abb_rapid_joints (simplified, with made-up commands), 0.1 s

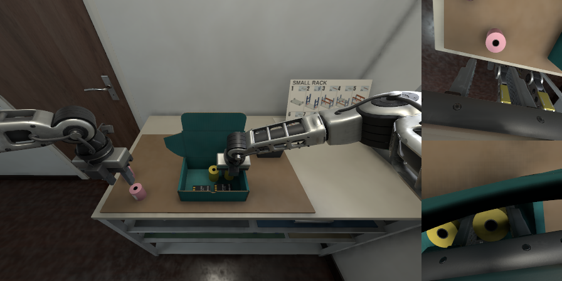R joints 88 23 -117 98 -112 60 -95, 454 -76 45, 24 0 -97, 0 -100 0, 40. L joints 108 67 -120 124 -92 75 -124, 351 270 150, 0 0 -100, 0 -100 0, 47. Torso joints 480. Base. Head 0 43. Camera 123 0 529, 73 0 -68, 0 -100 0
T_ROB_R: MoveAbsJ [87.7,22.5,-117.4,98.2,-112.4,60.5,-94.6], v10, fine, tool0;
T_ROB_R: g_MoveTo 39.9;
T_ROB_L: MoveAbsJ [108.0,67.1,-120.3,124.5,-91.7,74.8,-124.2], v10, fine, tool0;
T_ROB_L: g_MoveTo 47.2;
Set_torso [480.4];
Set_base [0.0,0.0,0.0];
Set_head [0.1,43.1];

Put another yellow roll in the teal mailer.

T_ROB_R: MoveAbsJ [86.7,22.3,-117.8,97.5,-113.4,59.8,-94.4], v80, fine, tool0;
T_ROB_R: g_MoveTo 33.9;
